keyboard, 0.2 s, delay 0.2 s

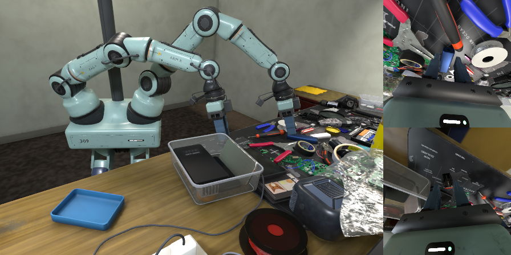R 121 370 760, 27 95 -16, 33 7 94, 34. L 387 377 837, 35 93 -13, 36 0 93, 36. Camera 1257, 1 42 91, 100 -3 0

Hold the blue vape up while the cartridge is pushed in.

R> f4 L> f6
